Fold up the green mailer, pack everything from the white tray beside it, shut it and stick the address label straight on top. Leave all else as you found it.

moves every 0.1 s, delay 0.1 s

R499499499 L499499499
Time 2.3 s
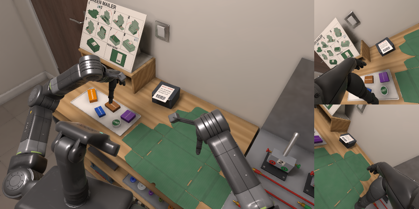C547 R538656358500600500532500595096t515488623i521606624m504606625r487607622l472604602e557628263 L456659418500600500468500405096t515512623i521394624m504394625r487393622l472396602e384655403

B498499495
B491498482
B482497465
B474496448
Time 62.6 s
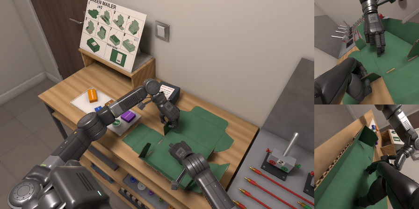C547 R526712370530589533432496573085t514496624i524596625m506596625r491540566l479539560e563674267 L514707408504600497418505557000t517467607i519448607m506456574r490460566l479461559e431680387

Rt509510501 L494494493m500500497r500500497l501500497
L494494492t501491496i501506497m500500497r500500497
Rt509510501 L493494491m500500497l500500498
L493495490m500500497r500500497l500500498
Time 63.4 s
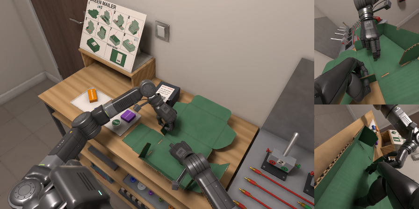C547 R526712369529589534431495572085t515497624i524597626m506596625r491540566l479539560e563674267 L509705403504600497418505557000t515465607i521452606m506453568r490460558l479460553e424682390

R501516501i501499500 L492499490501500499500t505491495m500500498r500499498l500499499
L492500490502499498500
Rt509512502 L493501491502500498500
L496501494501500499500m500501499r499498499l500499499
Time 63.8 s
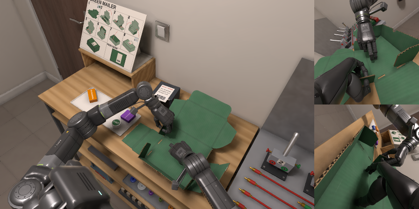C547 R526712370529589534431495572085t515496624i524596625m506596625r491540566l479539560e563674267 L507704399505600499418505556000t515465607i521452606m506452566r490459557l478459552e419683391

hold
Rt510513501
hold
Rt510514501 L499500498500500499500t506489494i500507496m500502499
L497501496504500496500t507483490i502511492
L495501494507500493500t507482489i502512491
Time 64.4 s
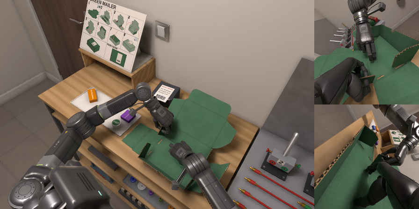C547 R526712370529589534431495572085t515496624i524596625m506596625r491540566l479539560e563674267 L506704399506600500418505557000t515465607i521452606m506452566r490457556l478458551e418684392

Ri500499500 L494503493510499491500
Rt510514501i500498500 L493503493511499491500
L493505492511500491500
Rt510515501 L493505492511500491500
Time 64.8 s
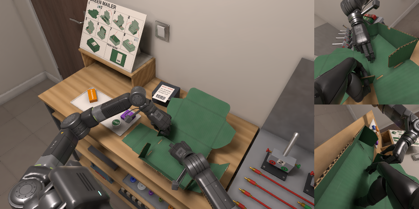C547 R526712370530589534431496572085t514496624i524597625m506596625r491540566l479539560e563674268 L505705397516598512418506557000t515465607i520452606m506452566r490457556l478458551e410687393

Ri501498501 L493506491511500491500
L493507492511500491500
Rt511516502i501497501 L493508492510500491500
L494509493510500491500
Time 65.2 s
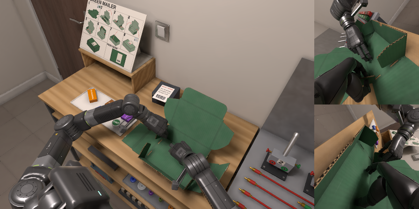C547 R526712369530589534431496572085t515497624i524597625m506596625r491540566l479539560e563674268 L503706395527593527419506558000t515465607i520452606m506452566r490457556l478458551e402691393

L494510493510500491500
L495511493510500491500
Ri501496501 L495511493510500491500
Rt511517501 L495512494510500492500t508482489i503511492e480508496
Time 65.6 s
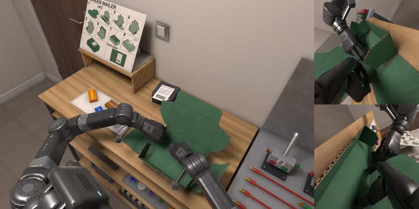C547 R526712370530589534431496572085t515497624i524597625m506596625r491540566l479539560e563674268 L502708393537584540420507559000t515465607i520452606m506452566r490457556l478458551e394694392

L496511496506500494500e485506497
L498510498
hold
hold
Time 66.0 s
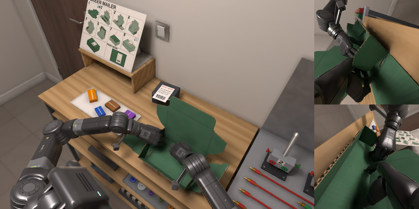C547 R526712369530589534431496572085t514497624i524597625m506596625r491540566l479539560e563674268 L501710392544576548421508560000t515466607i520452607m506452565r490457556l478458551e389696391

Ri500495501
Rt512517502
L500506500
R501506501e500499499
R501490501i501495501
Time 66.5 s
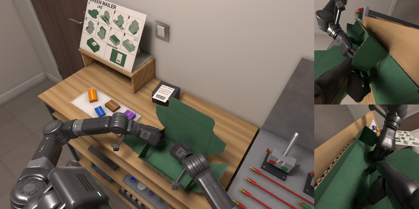C547 R526712369530589534431496572085t514497624i523597625m506596625r491540566l479539560e563674268 L501710392544575549420508560000t515466607i520452607m506451565r490457556l478458551e389697391

R497475496499500502500i501494501
R489464486499498502500t502502500i500501500
R481461473499497501500t494491499i500503499
R475467464498495501500t491487498
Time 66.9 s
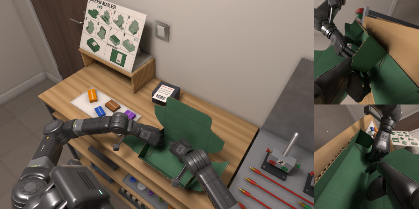C547 R525705368528590532431496572068t525512626i524592626m506596625r491540566l479539560e563670267 L501711392544576548421508560000t515466607i520452606m506452565r490457556l478458551e388696391

R472473460497495501500t493490499e503483483
R471476459496494502500i500501500e502484484
R470482458495495502500e501485485 Lt508482488m500502499
R470491458495494502500e502491484
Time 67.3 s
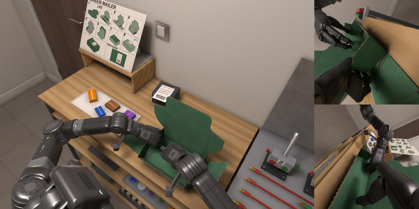C547 R515694354525592531426498567083t516498625i524595625m506596625r491540566l479539560e564663261 L501711392544576548421508560000t515466607i520452606m506452565r490457556l478458551e388697391

R473508462496495501500
R479526470497496501500
R487537481497497501500
R495538492
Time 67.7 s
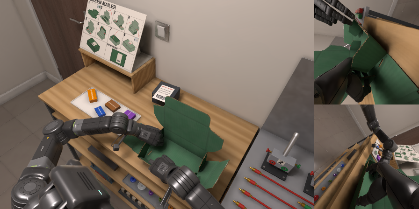C547 R505695340522593528422500563083t515497625i524596626m506596625r491540566l479539560e565662255 L501711392544576548421508560000t516466607i520452606m506452565r490457556l478458551e388697391

R502525503
R508508511
R510494514
R510491512
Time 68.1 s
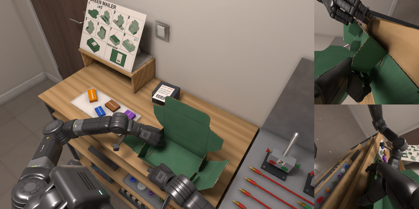C547 R505705339521594527421500561083t515497625i524596626m506596625r491540566l479539560e566668255 L501711392544576548421508560000t516466607i520452606m506452565r490457556l478458551e388697391

R508492509
R507494508
R506495508 L500505500502500499500
R506496509e499497504 L499505500507500495500
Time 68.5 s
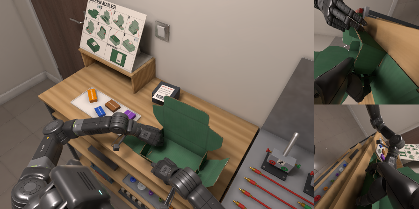C547 R508703343521594527421500561083t515497625i524596626m507596625r491540566l479539560e565667257 L501711392544576548421508560000t516466607i520452606m506452565r490457556l478458551e388697391

R505497507 L499504500510500492500
L499503500512500490500
Rm499501500 L499502499513500489500
R500500500 L499501499514500489500
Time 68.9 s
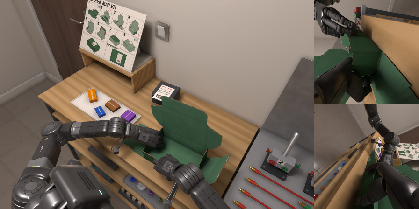C547 R510702346521594527421500561083t515497625i524596626m507595625r491540566l479539560e565666258 L501711392550566556421508561000t517466607i520452606m506453565r490457556l478458551e385699390

L499500499512500490500
Rm499501500
hold
hold
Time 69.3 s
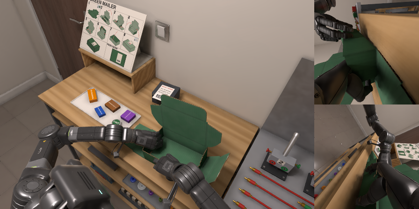C547 R510702346521594527421500561083t515497625i524596626m506596625r491540566l479539560e565666258 L501709393556553564422508562000t520466606i520452607m506453566r490457556l478458551e382702388

L500503498503499497500
L500503498504499496500
L500503498504500496500
hold
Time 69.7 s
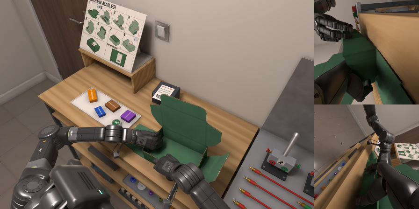C547 R510702346521594527421500561084t515497625i524596626m506596625r491540566l479539560e565666258 L501709393556552564422508562000t521466606i520452607m506453566r490457556l478458551e382702388

Lt502482490
hold
hold
L501504497504499499500
L502504496505499501500
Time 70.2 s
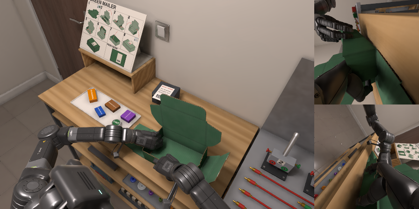C547 R510702346521594527421500561084t515497625i524596626m506596625r491540566l479539560e565666258 L501709393557551564422508563000t521466607i520452607m506453566r490457556l478458551e381702388

L504504495506500502500
L504504495506500501500
L503504496505500500500
hold
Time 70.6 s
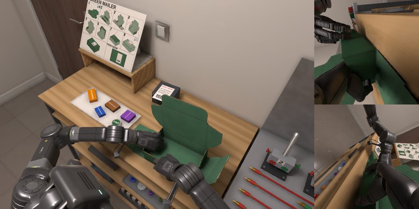C547 R510702346521594527421500561083t515497625i524596626m507595625r491540566l479539560e565666258 L502709392555551566422502563000t521466607i520452607m506453566r490457556l478458551e384701389

hold
hold
R499499495501500500500
R497500490501499500500
R496501486500498500500m499502500
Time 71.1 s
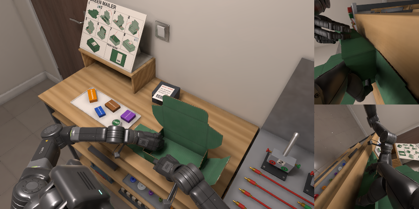C547 R510702345521594527421500561083t515497625i524596626m506596625r491540566l479539560e565667257 L502709392555551566422501563000t521465607i520452607m506453566r490457556l478458551e385701389

R496501487500497500500m500501500 Lt501483490i503512491
R497501491m501500500
Rm501499500
hold
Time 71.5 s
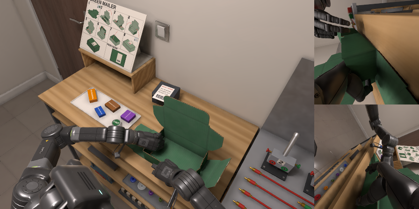C547 R509703341520594528419500559084t515497625i524596626m506597625r491540566l479539560e566667254 L503709392555551566422501563000t521466607i520452607m506453566r490457556l478458551e385701389

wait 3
R499499498
R499498498
R500498498 Lt500483490i503512490
hold
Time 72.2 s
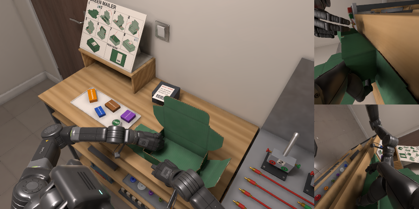C547 R509703341520594528419500558084t515497625i524596626m507596625r491540566l479539560e566667254 L503709392555551566422501563000t521466607i520452607m506453566r490457556l478458551e385701389

hold
hold
R516491488501501506500t500503500i500495500m500495500 L500504498503499499500
R532483476502502511500t500509500i500489500m500489500 L501504498504499499500
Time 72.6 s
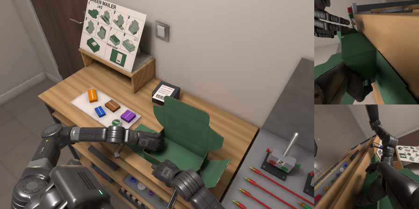C547 R509702341520594528419500558083t515498625i524596626m507596625r491540566l479539560e566667254 L503709392554551566422501563000t520465607i520452607m506453565r490457556l478458551e385701389

R545477467503503515500t500509500i500489500m500488500 L502504497504499500500
R546477466502503515500t500509499i500490500m500489500e498510441 L503504497504500500500
R545478468502503515500t500508499i500495500m500495500e494506448 L502504497504500500500
R545477469502503515500t500501500i499498500
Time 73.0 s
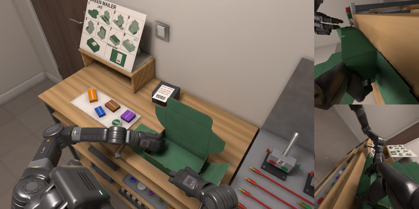C547 R524695329504595530423483561059t515509625i524582626m507582625r491540566l479539560e567672234 L503709391553551567422498563000t520466607i520452607m506453565r490457556l478458551e387701389

R545478468502503515500t500511499i499492499m500492498r499501499l500500498
R545478468502503515500t499500500i500499500m500499500r499500500l501500500
R546479469502503515500t500511499i500495499m500495499r500500499l500500499 Lt499483490
R547483473502503515500t500498500i500503500m500503501r500500501l500500501
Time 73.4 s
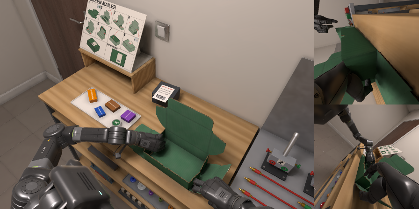C547 R541686318486593534430467563048t515515624i524578625m507578625r490540565l479539559e563674217 L504709391553551568422497563000t520466607i520452607m506453565r490457556l478458551e387701389

R548497484502503515500
R548512496502503514500
R543527511501503511500e506509516
R537535520501502509500e508509524
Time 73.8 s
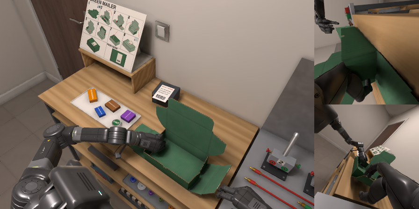C547 R559686313470588538441452564051t515514624i523580625m507580625r490540566l478539560e562676213 L504709391553551568422496563000t520466607i520452607m506453565r490457556l478458551e387701389

R531539526500502507500e509513531
R528537525501501506500e508517534 Li503513489
R518526517500501504500e505512524
R508511508
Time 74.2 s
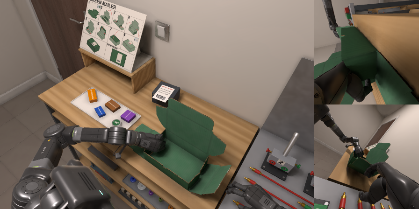C547 R571700322462584539447446565051t515514624i523580625m507580625r490540566l478539560e565681223 L504709391553551568422497563000t520466607i520452607m506453565r490457556l478458551e387701389

hold
hold
hold
hold
hold
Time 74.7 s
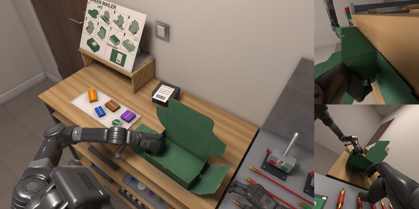C547 R572702323462584539447446565051t515514624i523580625m507580625r490540566l478539560e565682226 L504709391553551568422497563000t520466607i520452607m506453565r490457556l478458551e387701389

R498498501
hold
hold
Lt498484491
hold
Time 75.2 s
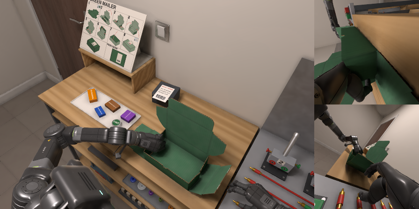C547 R571702323462584539447446565051t515514624i523580625m507580625r490540566l478539560e565682226 L504709391553551568422497563000t520466607i520452607m506453565r490457556l478458551e387701389

hold
hold
R493503500500501500500 L500504500503500499500
R488507500500502500500 L501504499
R484510499500503500500 L501504499503500499500
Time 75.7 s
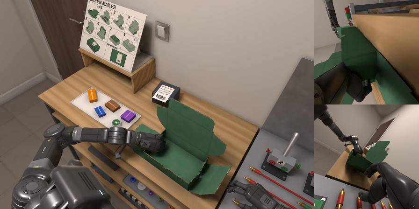C547 R571702323462584539448446566051t515514624i523580625m507580625r490540566l478539560e565682226 L504709391553551568422496563000t519466607i520452607m506453565r490457556l478458551e388701389

R485509499
R489506499500502500500
L499504500
hold
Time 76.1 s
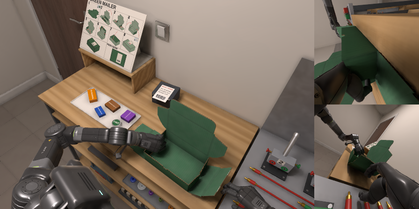C547 R566706323463584540450446567051t515514624i523580625m507580625r490540566l478539560e564683221 L504709390552551568422495563000t519466607i520452607m506453565r490457556l478458551e388701389

hold
R492488504501499500500
R486478509502499501500
R480472514502498501500
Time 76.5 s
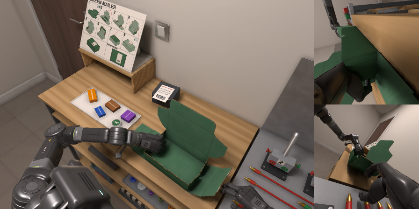C547 R564704324463583541450445567051t515514624i523580625m507580625r490540566l478539560e564683221 L504709390552551568422495563000t519466607i520452607m506453565r490457556l478458551e388701389

R479474517502498501500
R476477519501497500500
R476480521499497499500e504493518
R474484522497495498500e505491524
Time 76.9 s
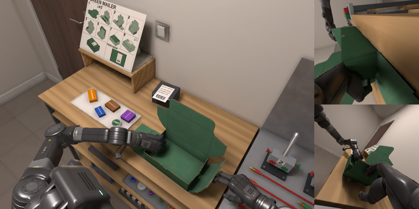C547 R556695330461582541448443564051t515514624i523580625m506580625r490540566l478539560e565682225 L504709390552551568423495563000t519466607i520452607m506453565r490457556l478458551e388701389

R474485524496494497500m500501500e505491530 Li503514488
R473489525495491495500e504491536
R474491525494490494500e503489539
R475496524493490493500
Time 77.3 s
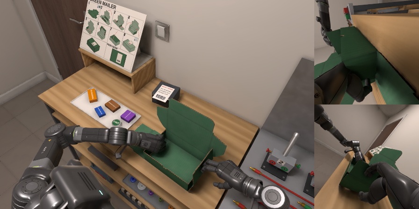C547 R547690339461586532440450562051t515514624i523580625m506580625r490540566l478539560e567678235 L504709390552551568423495563000t519466607i520452607m506453565r490457556l478458551e388701389

R477501522493492492500
R480505519493494492500
R483508514493496492500i501502500
R486511511494498492500
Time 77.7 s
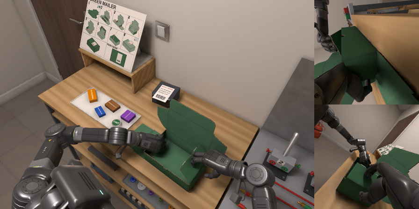C547 R539691346467592521429462560050t515514624i523579625m506578625r490540566l478539560e567675249 L504709390552551568422495563000t519466607i520452607m506453565r490457556l478458551e388701390

R489513509495500493500m500503501
R491515507496500494500m500504501
R493515505496500496500m500504501
R495511502497500497500m500504501
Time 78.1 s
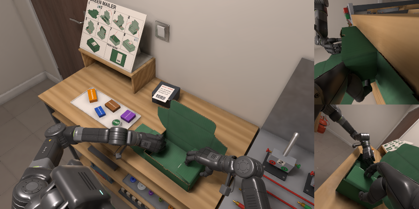C547 R536696349475596514426472561052t515514624i524581625m506580625r490540566l478539560e566673255 L504709390552551568422495563000t519466607i520452607m506453565r490457556l478458551e389701390

hold
hold
hold
R499501500i500495500m500495500
R499502500499500499500
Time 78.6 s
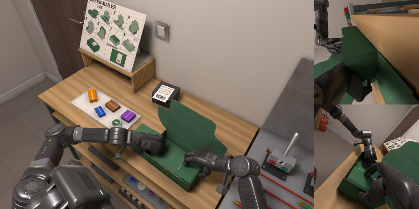C547 R535698349477597512426474562054t515513624i524581625m506582625r490540566l478539560e566673256 L504709390552551568422495563000t519466607i520452607m506453565r490457556l478458551e389701390

R500504499498500497500m500495500e499495502 Lt497484491
R501504498497500497500i500496500m500494499
R502505498497500497500i500496500
R502506498497500497500i500496500m500494499
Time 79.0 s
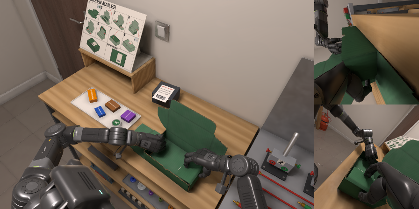C547 R535699349479597511425477562050t515513624i524575625m506580626r490540566l478539560e566672256 L504709390552551569422495563000t518466607i520452607m506453565r490457556l478458551e388701389

R502506498498500497500i500496500m500495500
R501505497498500497500t500507500i499498500m500498500
R502506497498500497500t500508500r500500498l501500499
R502506497m500499499l501500498
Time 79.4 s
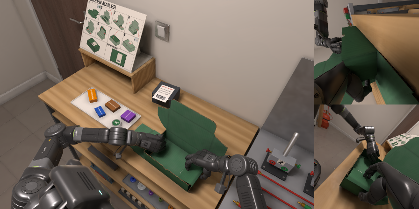C547 R536702348482598508424482563045t515514624i524572625m506576625r490540566l478539560e565671256 L504709390552551568422495563000t518466607i520452607m506453565r490457556l478458551e388701389

R502506497498500498500i500497500m500497499r500500497
R502506497498500498500l500500498
R503505497i500498500m500499500
R503504497r500501499
